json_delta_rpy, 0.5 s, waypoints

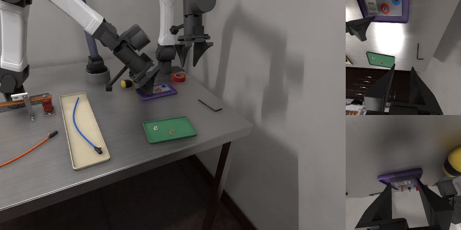R 214 119 20, 6 65 -76, -100 9 1, 63. L 334 218 152, 29 -9 -95, 28 96 0, 40. Camera 882 -234 425, -66 49 -57, 56 83 5

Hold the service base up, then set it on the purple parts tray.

{"right": {"position": {"x": -0.5, "y": -23.2, "z": 68.3}, "rotation": {"roll": -6.8, "pitch": 0.0, "yaw": -0.3}}, "left": {"position": {"x": -0.1, "y": -0.1, "z": -0.2}, "rotation": {"roll": 0.0, "pitch": 0.1, "yaw": -0.1}}}
